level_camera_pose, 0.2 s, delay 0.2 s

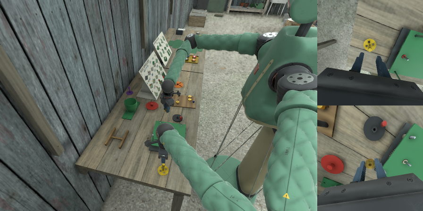R 71 838 917, 0 100 0, 51 0 -86, 26. L 40 804 499, 0 100 1, 15 -1 99, 36. Base. Camera 944, 1 66 75, 100 -2 0
R518709479500600500551500414026 L510701375500600501515499599036 B500500500

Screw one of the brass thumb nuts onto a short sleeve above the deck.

R508706462500600500567500426000
